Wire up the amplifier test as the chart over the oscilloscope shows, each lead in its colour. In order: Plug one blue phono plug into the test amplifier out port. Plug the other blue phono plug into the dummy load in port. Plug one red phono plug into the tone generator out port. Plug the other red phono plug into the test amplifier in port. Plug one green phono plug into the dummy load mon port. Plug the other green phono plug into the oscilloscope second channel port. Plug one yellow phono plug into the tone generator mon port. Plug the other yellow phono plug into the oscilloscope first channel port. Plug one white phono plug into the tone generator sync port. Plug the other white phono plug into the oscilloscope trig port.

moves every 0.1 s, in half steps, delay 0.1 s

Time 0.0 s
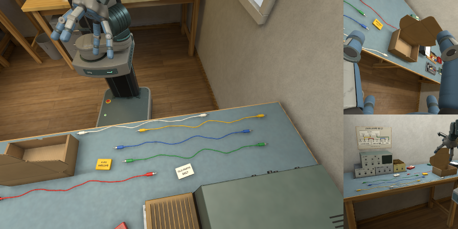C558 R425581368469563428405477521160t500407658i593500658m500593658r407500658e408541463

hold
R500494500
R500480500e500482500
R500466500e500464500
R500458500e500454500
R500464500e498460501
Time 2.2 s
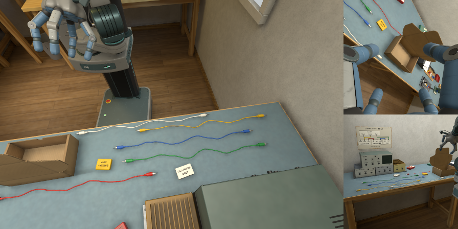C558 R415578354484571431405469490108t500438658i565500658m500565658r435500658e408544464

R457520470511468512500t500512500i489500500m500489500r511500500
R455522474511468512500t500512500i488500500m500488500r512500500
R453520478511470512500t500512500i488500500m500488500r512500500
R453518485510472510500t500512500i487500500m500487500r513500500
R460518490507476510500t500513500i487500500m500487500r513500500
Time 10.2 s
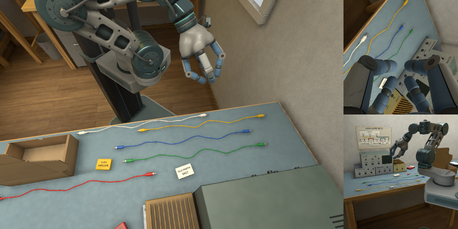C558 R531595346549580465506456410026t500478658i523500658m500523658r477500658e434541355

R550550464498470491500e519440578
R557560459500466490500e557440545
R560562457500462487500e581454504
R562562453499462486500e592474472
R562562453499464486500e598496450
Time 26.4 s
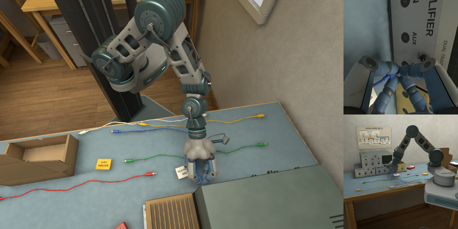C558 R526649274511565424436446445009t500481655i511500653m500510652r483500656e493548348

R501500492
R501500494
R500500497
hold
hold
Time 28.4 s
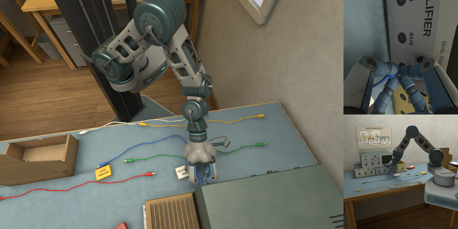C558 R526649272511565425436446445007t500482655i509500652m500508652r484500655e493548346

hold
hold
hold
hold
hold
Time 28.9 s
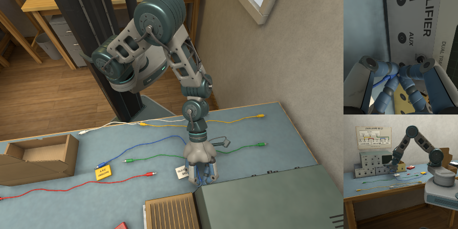C558 R526649272511565425436446445007t500482655i509500652m500508652r484500655e493548346

hold
hold
hold
hold
hold
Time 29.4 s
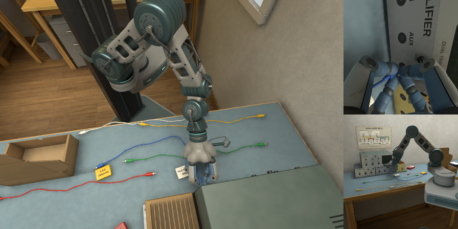C558 R526649272511565425436446445007t500482655i509500652m500508652r484500655e493548346

R498500504
R498500511
R498500514t500518490i480500486m500480486r528500481
R498500511t500513494i487500492m500487492r521500488
Rt500507497i495500497m500495497r512500493
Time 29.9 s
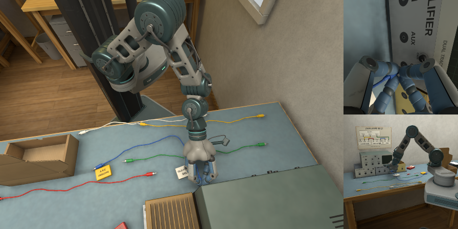C558 R526649273511565424436446445007t500482655i509500652m500508652r484500655e493548347

hold
Rm500495497
Rr513500494
hold
hold
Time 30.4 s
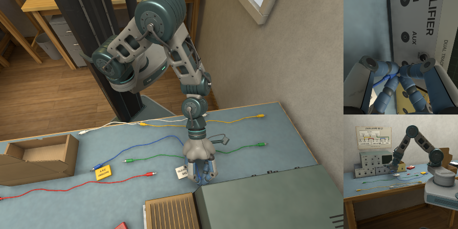C558 R525649274511565424436446445009t500481655i510500653m500510653r483500655e493548348

hold
hold
hold
hold
hold
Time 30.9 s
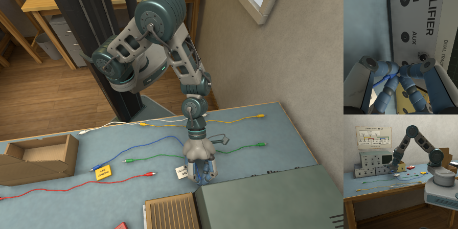C558 R525649274511565424436446445009t500481655i510500653m500510653r483500656e493548348

hold
hold
hold
hold
hold
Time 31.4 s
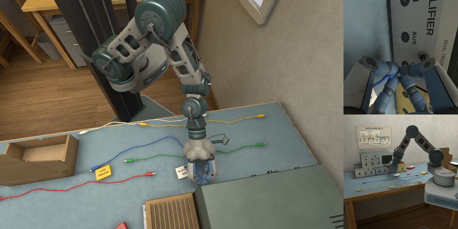C558 R525649274511565424436446445009t500481655i510500653m500510653r483500656e493548348

hold
hold
hold
hold
hold
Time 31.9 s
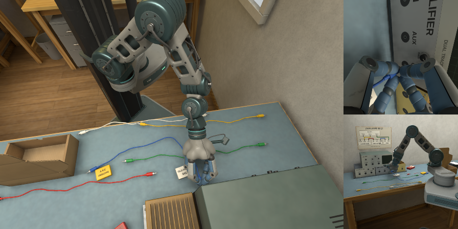C558 R525649274511565424436446445009t500481655i510500653m500510653r483500656e493548348

hold
R497500500497500500500
R499500496
R501500492
R503500490
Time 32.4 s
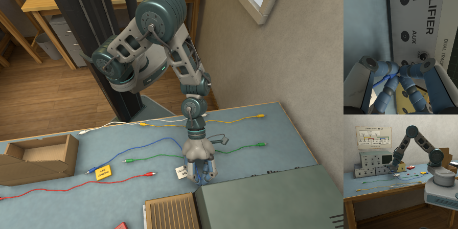C558 R525649274511564424436446446009t500481655i510500653m500510653r483500656e494548348

R501500492
hold
R501500494
hold
Ri493500496m500493496r514500492
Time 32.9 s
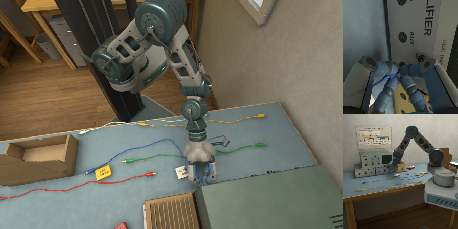C558 R526649272511564424436446446009t500481655i510500653m500510653r483500656e494548347

Rt500511495i490500494m500490494r518500490
Rt500513493i486500491m500487491r521500487
Rt500515492i483500489m500484489r524500485
Rt500517491i481500487m500481487r527500483
Rt500520489i477500484m500478484r530500479
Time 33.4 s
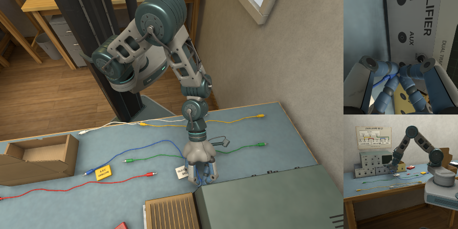C558 R526649272511564424436446445008t500482655i510500652m500509652r484500655e494548347

hold
R499500496
R500500493i478500484
hold
R501500492
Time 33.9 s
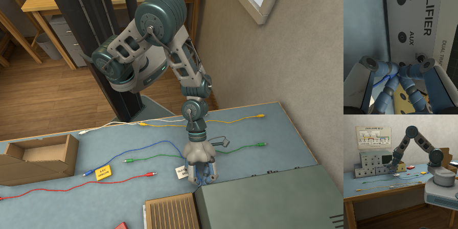C558 R526649272511564424436446445007t500482655i509500652m500508652r485500655e494548346

hold
hold
hold
hold
hold
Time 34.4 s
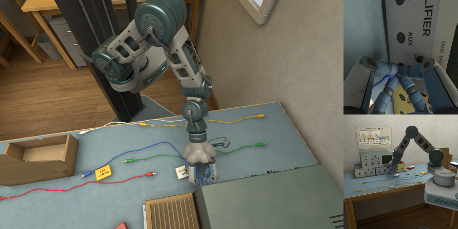C558 R526649272511564424436446445007t500482655i509500652m500508652r485500655e494549346

hold
R499500498488500497500
R499502498475500497500
R499502498469500496500
R499500498472502496500t500521487i476500482m500476482r531500477
